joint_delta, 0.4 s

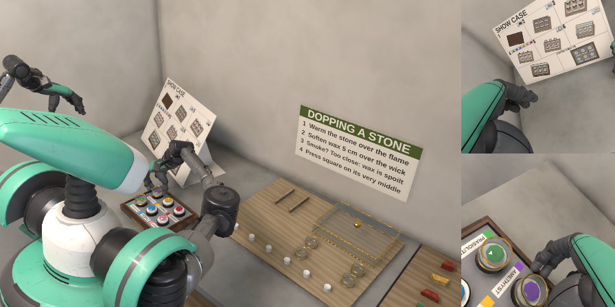R joints 90 -9 -86 56 102 -58 -35, 478 240 56, -2 1 -100, -6 100 1, 46, tips 14 15 124, 23 76 125, 7 76 125, -10 42 59, -21 39 53. L joints -50 75 107 115 96 -100 11, 331 463 325, 0 0 -100, -100 0 0, 96, tips 15 12 123, 21 -106 124, 4 -106 125, -13 -107 122, -28 -104 102. Torso joints 229. Base. Camera -309 -636 932, 69 49 -53, 59 -81 1

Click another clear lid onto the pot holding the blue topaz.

R536540505549524481515503t500500500i500503500m500502501r500499505l500500504 L500501500500500500501500 B500500500
